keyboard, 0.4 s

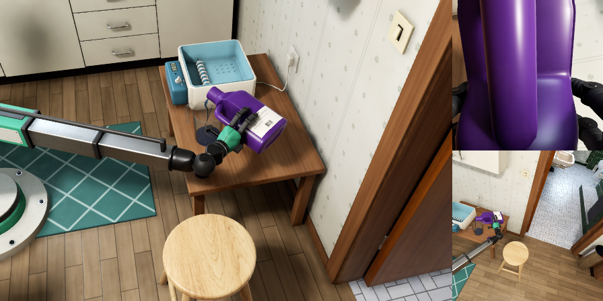R 114 1069 1096, 59 0 81, 13 -99 -9, 83, tips 18 -56 146, 18 43 147, -18 42 146, -18 -56 146. Camera 1274, 3 74 67, 100 -4 0

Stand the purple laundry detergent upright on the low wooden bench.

> w1 i10 j13 x15
